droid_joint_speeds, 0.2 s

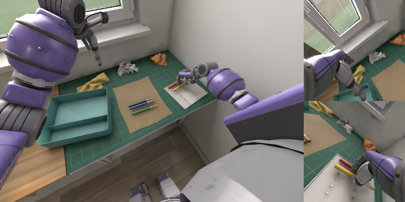R joints 24 44 -9 78 56 -50 -18, 479 -401 37, 0 0 -100, 98 21 0, 10, tips 15 33 124, 24 58 125, 7 58 125, -10 42 57. L joints 73 7 -43 85 21 -97 42, 581 11 307, 0 0 -100, -100 0 0, 96, tips 15 12 123, 21 -106 124, 4 -106 125, -13 -107 122. Torso joints 518. Base. Head -23 56. Camera 94 -28 601, 51 -22 -83, -40 -92 0

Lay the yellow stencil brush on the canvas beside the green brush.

[-0.14, 0.04, 0.03, 0.41, -0.21, -0.12, 0.38, 1.00, 0.000, 0.000, 0.000, 0.000, 0.000, 0.000, 0.000, 0.000, 0.000, 0.000, 0.000, 0.000, 0.00, 0.00, 0.00, 0.00, 0.00, 0.00, 0.00, 0.00, 0.000, 0.000, 0.000, 0.000, 0.000, 0.000, 0.000, 0.000, 0.000, 0.000, 0.000, 0.000, 0.000, 0.000, 0.000, 0.00, 0.00, 0.00]
